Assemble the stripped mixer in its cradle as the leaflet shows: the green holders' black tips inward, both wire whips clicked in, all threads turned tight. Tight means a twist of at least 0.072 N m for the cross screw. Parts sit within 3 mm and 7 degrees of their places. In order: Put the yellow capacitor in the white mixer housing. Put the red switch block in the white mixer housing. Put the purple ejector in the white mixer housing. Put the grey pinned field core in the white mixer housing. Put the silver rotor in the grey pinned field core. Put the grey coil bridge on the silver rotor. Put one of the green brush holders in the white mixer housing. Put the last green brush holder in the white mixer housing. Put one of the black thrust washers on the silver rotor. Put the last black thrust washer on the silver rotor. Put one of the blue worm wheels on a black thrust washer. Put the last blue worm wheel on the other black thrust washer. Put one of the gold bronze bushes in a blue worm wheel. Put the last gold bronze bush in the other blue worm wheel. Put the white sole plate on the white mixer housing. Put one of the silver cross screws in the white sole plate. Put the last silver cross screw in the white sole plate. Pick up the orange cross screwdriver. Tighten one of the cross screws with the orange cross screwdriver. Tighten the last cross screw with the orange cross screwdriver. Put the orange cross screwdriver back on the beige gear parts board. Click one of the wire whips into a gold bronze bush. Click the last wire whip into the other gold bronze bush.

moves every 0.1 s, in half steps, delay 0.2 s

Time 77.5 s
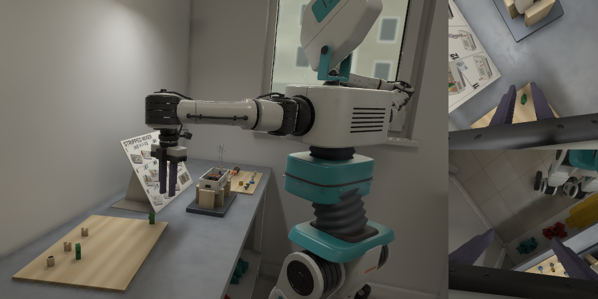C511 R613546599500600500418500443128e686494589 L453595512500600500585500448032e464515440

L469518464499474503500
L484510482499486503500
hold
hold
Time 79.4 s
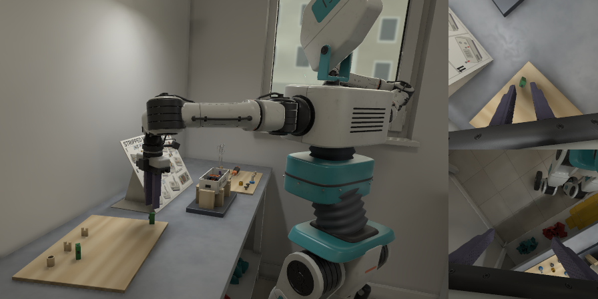C511 R613546599500600500418500443128e686494589 L444601502500600500568500426032e467517432

L501518502500556500500
L501528502500534500500
L500528500500516500500e494498508
L500524500
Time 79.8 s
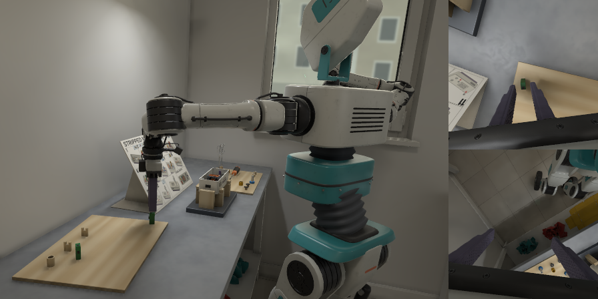C511 R613546599500600500418500443128e686494589 L444604502500600500526500403032e467517432

L500512500
hold
hold
L500500500
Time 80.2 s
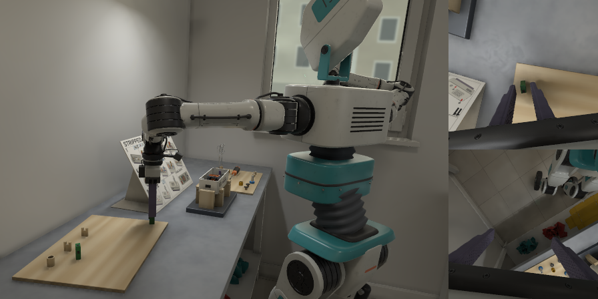C511 R613546599500600500418500443128e686494589 L444608502500600500521500402032e466517434

L500500500500500500468
hold
hold
hold
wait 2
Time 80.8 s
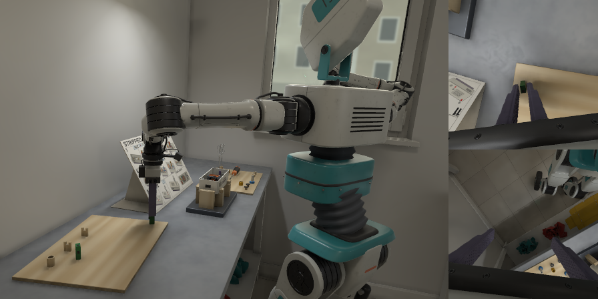C511 R613546599500600500418500443128e686494589 L444608502500600500522500402011e466517434

L500498500
L501480502
L506460506500502500500
L527444525500508500500
L548436546500512500500
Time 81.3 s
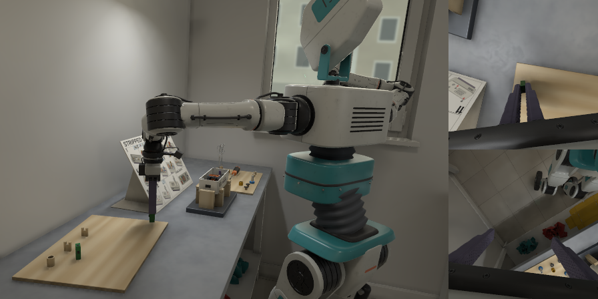C511 R613546599500600500418500443128e686494589 L445605502500600500521500402011e466517433

L564438562498516501500
L571442570497518499500
L574446573499518498500e483480564
L576448572501518497500e484476568
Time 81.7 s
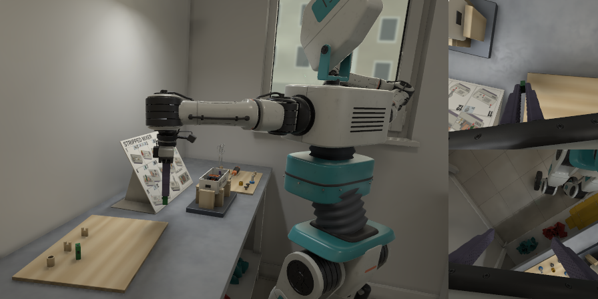C511 R613545599500600500418500443128e686494589 L456592513500600500511500401011e465515437

L576448572502520499500e487478578
L578452574500520500500e490474581
L581460575500520500500
L581466577499520498500
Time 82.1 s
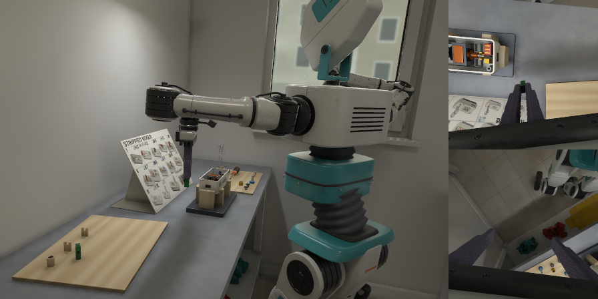C511 R613545599500600500418500443128e686494589 L472580529500600500497500400011e461511452

L579474578501520497500
L574484573502518499500
L559492555502514499500
L541496537502510499500
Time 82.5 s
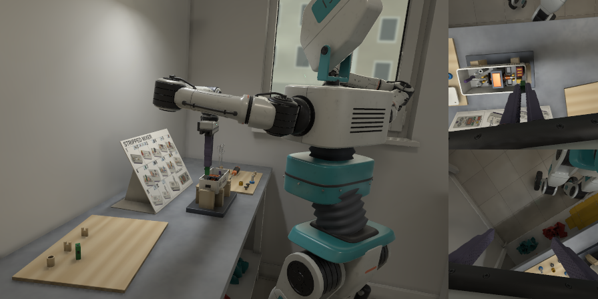C511 R613545599500600500418500443128e686494589 L490574545500600500482500402011e461506474

L519498519502506499500
L504500507
hold
hold
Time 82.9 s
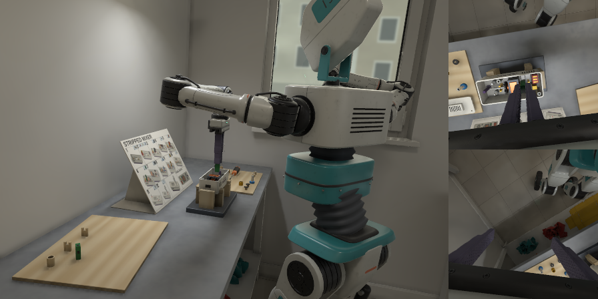C511 R613546599500600500418500443128e686494589 L497573552500600500475500403011e464505485

hold
hold
hold
L499500498
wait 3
L501514502
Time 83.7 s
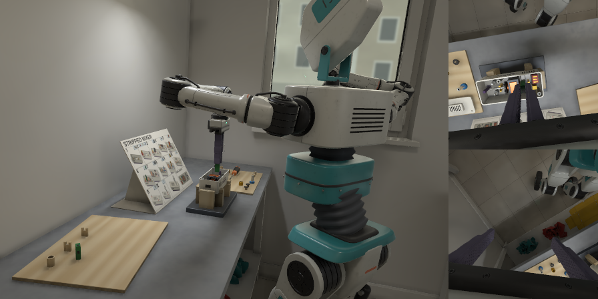C511 R613546599500600500418500443128e686494589 L497573552500600500475500403011e464505485

L501528502
L500538500e499512503
L500540500e502510506
L500534500500500500500
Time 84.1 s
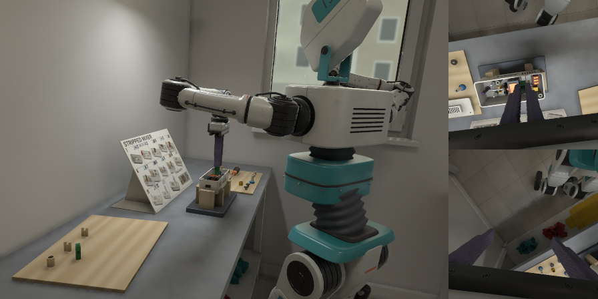C511 R613545599500600500418500443128e686494589 L497577553500600500475500403011e464506485

L500526500
L500520500
L499520498
L500520500
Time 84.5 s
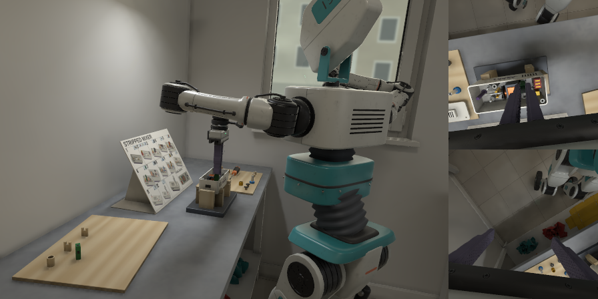C511 R613545599500600500418500443128e686495589 L497584553500600500475500403011e464509486

L500518500
hold
hold
hold
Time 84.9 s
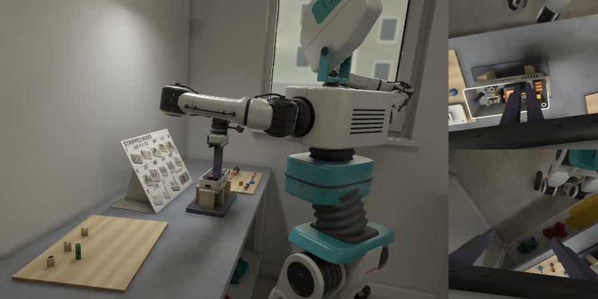C511 R613546599500600500418500443128e686495589 L497588552500600500475500403011e464511486

L500500500500500500510
L500500500500500500504
L500494500
L500484500
L500476500
L500474500
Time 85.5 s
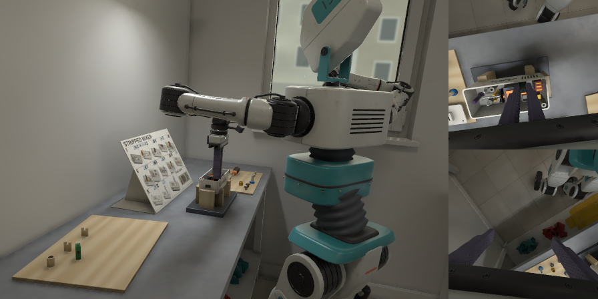C511 R613546599500600500418500443128e686495589 L497587552500600500475500403015e463511486

L500478500
hold
hold
hold
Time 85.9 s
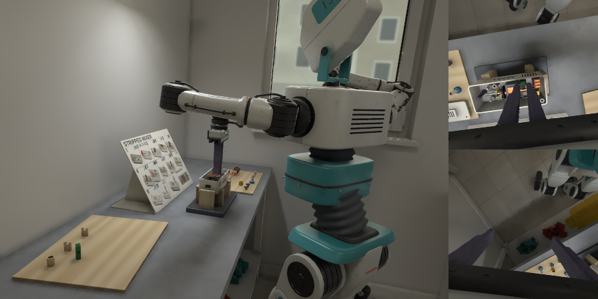C511 R613546599500600500418500443128e686495589 L497582552500600500475500403015e464509485

L488500487500490500517
L473500469500480500500
L456502447500468500500
L442504430498458501500
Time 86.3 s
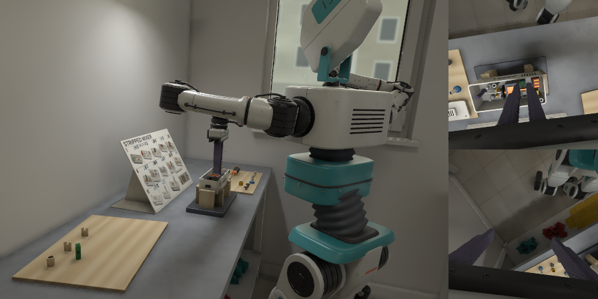C511 R614546600500600500418500443128e686495589 L496582551500600500478500402015e463509484

L435506420498452501500e489500401
L433508414500450500500
L430508413500448500500
L430512413498448501500
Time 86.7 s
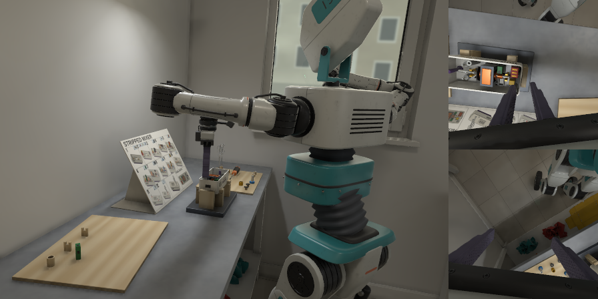C511 R613545599500600500418500443128e686495589 L487583539500600500503500400032e460509466

L431516415498448501500
L431516415498448501500
L428516414498448501500
L430518413498448501500
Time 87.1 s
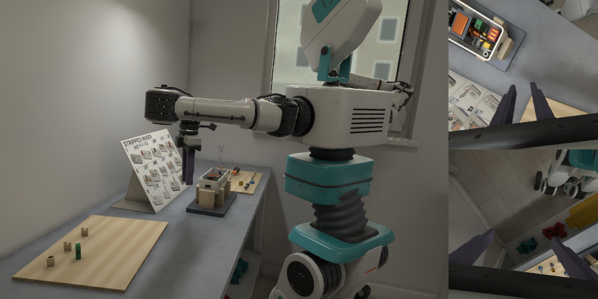C511 R613546599500600500418500443128e686495589 L469585518500600500546500411032e463513443

L431518415498448501500
L431516415498448501500
L431518415501450502500
L429518416501450502500
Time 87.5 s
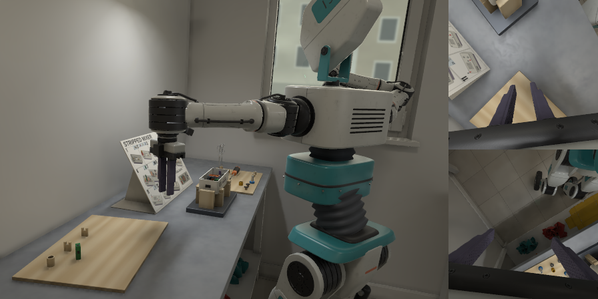C511 R613546599500600500418500443128e686495589 L454589499500600500577499436032e469516426

L429516416498448501500
L431516415498448501500
L431518415499448503500
Re500498500 L430518413499448503500e514506485
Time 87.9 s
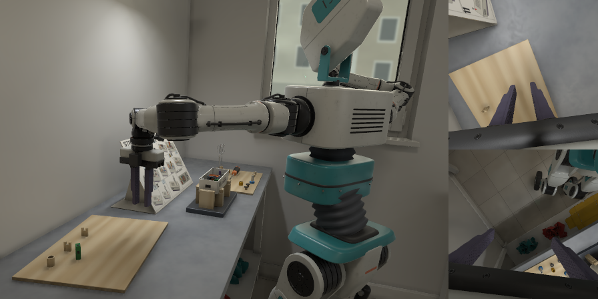C511 R613545599500600500418500443128e686495589 L438593480501600500596499471032e476517416

L431518415499448503500e508506491
L431518417501450502500e502504499
L434518418498452501500
L438514425499454503500
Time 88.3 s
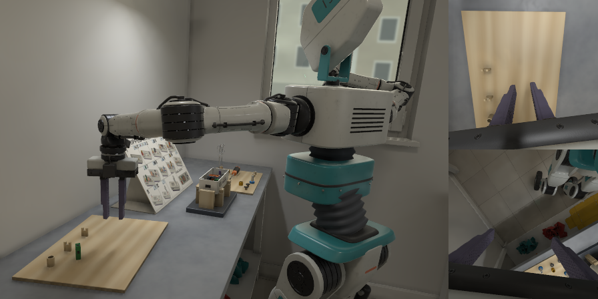C511 R613545599500600500418500443128e686494589 L423597462500600500599500511032e479517413

L453510444499466503500
L467508462499478503500
L482504483499488503500
hold
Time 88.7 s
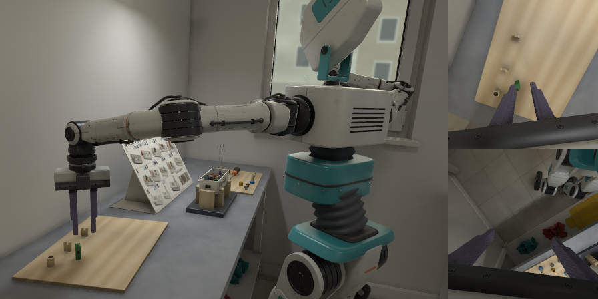C511 R613546599500600500418500443128e686494589 L410600445501600500590500543032e477517415

L500500500500500500500
hold
L500500500
L500502500
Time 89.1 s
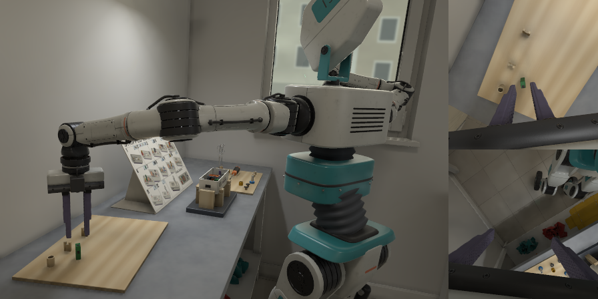C511 R613546599500600500418500443128e686494589 L408601443500600500588500548032e476517416

L499518498
L501534497
L499536498
L498530501
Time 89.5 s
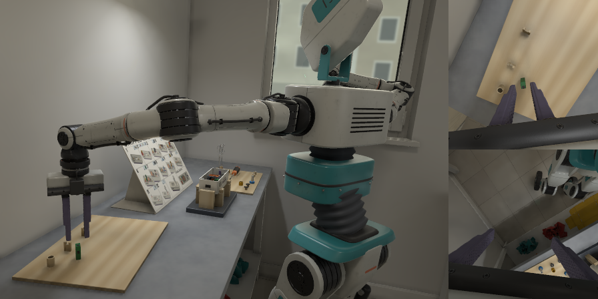C511 R614546599500600500418500443128e686494589 L408603443500600499588500547032e476517416

L500516500
hold
L500500500
hold
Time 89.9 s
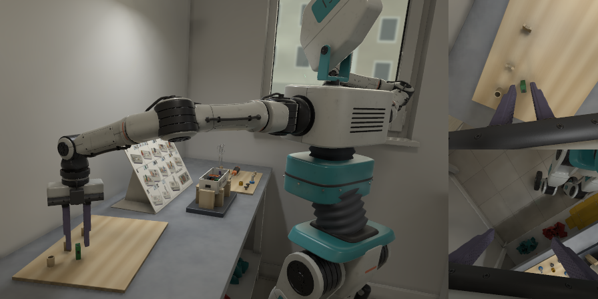C511 R613546599500600500418500443128e686494589 L408608443500600500588500547032e475517418

L500500500500500500468
hold
hold
hold
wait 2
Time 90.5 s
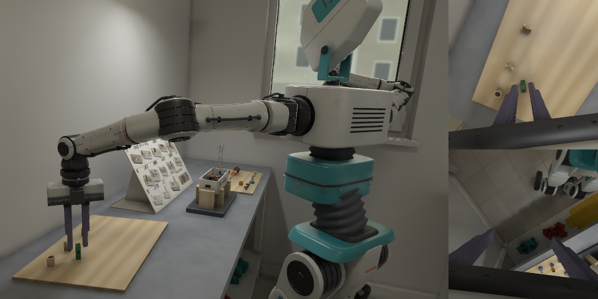C511 R613546599500600500418500443128e686494589 L408608443500600500588500547014e475517418

L500498500
L501482502
L507464508500498500500
L525454532500492500500
L542454560500488500500
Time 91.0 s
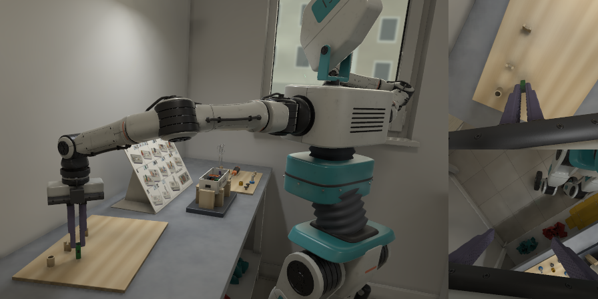C511 R613546599500600500418500443128e686494589 L408607443500600500588500547011e475517417

L555462579500484500500
L563470587499482498500e504504499
L567476590499480498500e499506504
L565476593501480497500
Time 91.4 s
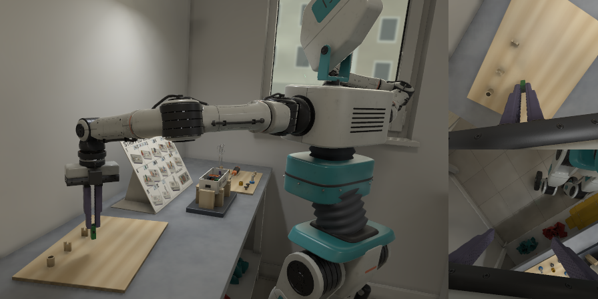C511 R613546599500600500418500443128e686494589 L416597455499600500584501555011e478517413

L565474593501480497500
L567476590501480497500
L567476590502482499500
L565476591502482499500
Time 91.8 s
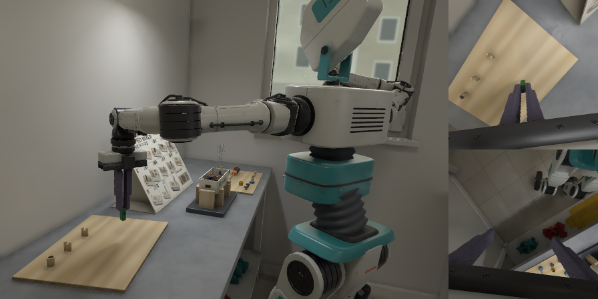C511 R613545599500600500418500443128e686494589 L431592474499600499575501567011e477517415

L565474591499480498500
L565474591499480498500
L565474593502480499500
L565474591502480499500
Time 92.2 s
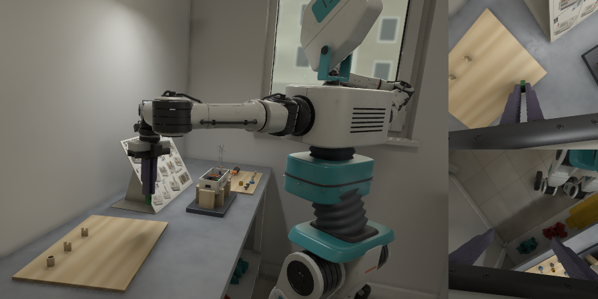C511 R613545599500600500418500443128e686494589 L445586494499600499564501577011e471515424

L565476591499480498500e471478581
L565476593499480498500
L565476593502482499500
L565478591502482499500
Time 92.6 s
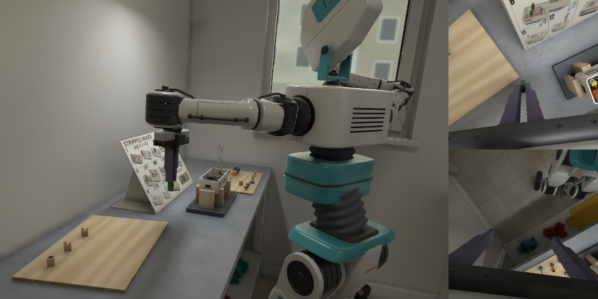C511 R613545599500600500418500443128e686494589 L460581514500600499552501585011e464512440

L565480591502480499500
L565484593502480499500e500478599
L564488589500480500500
L560490582500482500500
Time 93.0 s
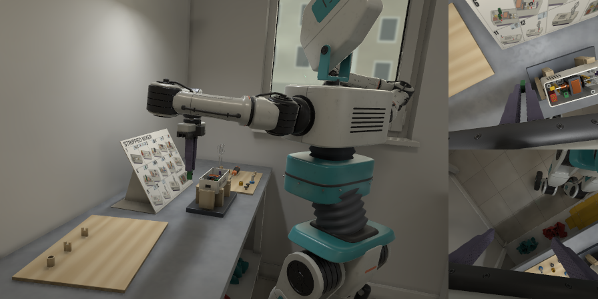C511 R613545599500600500418500443128e686494589 L474576535500600499539501592011e460508461

L545496563502488499500
L530500543502492499500
L515500520
L504500507502498499500
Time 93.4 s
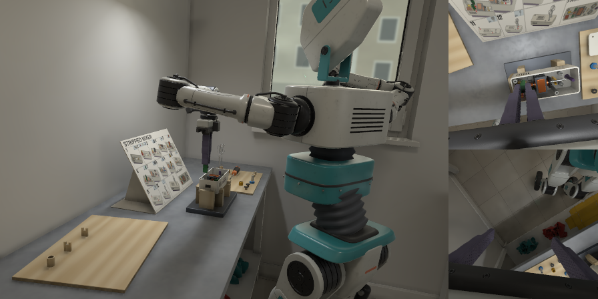C511 R614546600500600500418500443128e686494589 L486574552500600499527501596011e463505481

hold
hold
L498512501
L498526501
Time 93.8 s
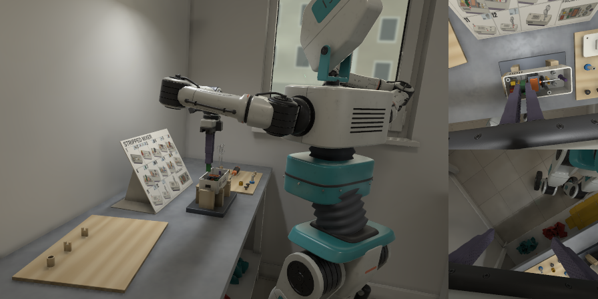C511 R613546599500600500418500443128e686494589 L488574555500600500525500597011e463505484

L498536501
L498538501
L500530500
L500524500
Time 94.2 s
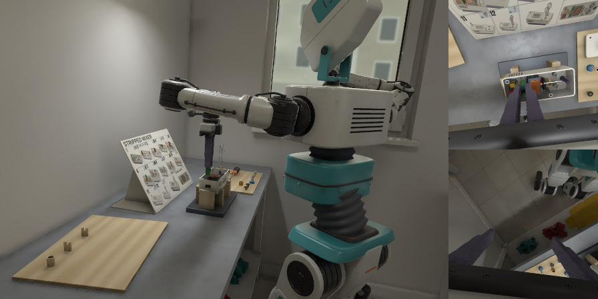C511 R613546599500600500418500443128e686494589 L488579555500600499525501597011e463507484

L500520500
L500518500
L500518500
L500516500
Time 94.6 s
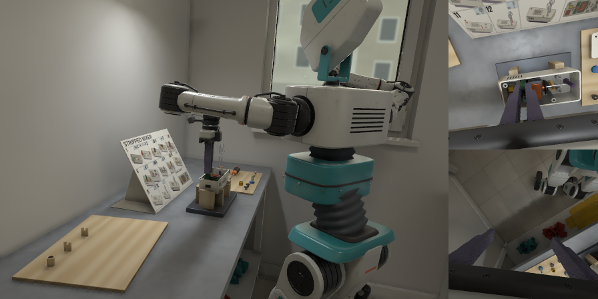C511 R613546599500600500418500443128e686494589 L488584555500600500525500597011e463510485

L500510500
hold
hold
hold
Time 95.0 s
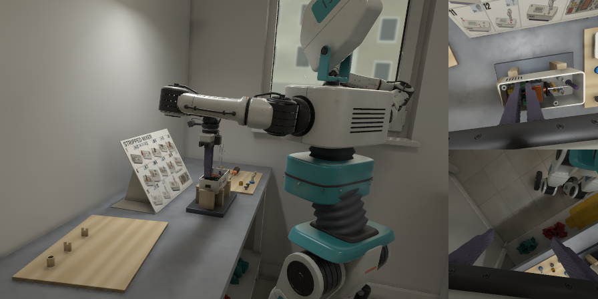C511 R613546599500600500418500443128e686494589 L488588555500600500525500597011e463511485

L500500500500500500510
L500500500500500500504
L500494500
L500482500
L500474500
L500474500
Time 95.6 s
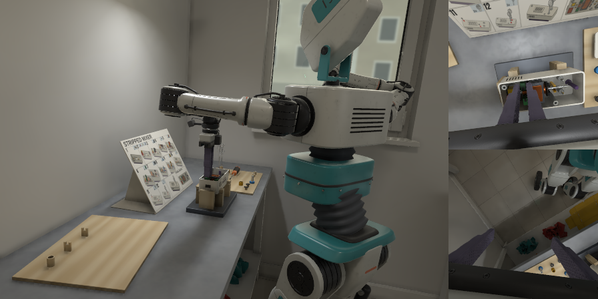C511 R613546599500600500418500443128e686494589 L488587555500600500525500597015e463511485

L500480500
hold
hold
hold
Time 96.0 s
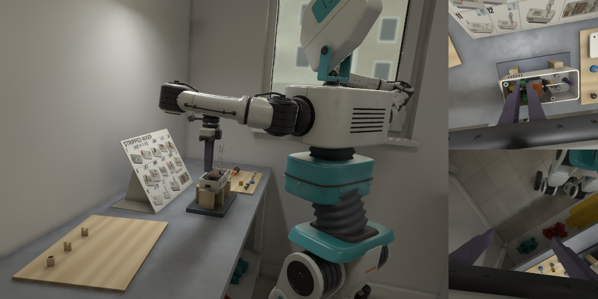C511 R613546599500600500418500443128e686494589 L488582555500600500525500597015e463509484

L499488484e496486482
L497474463
L494456441
L492442423500500500500
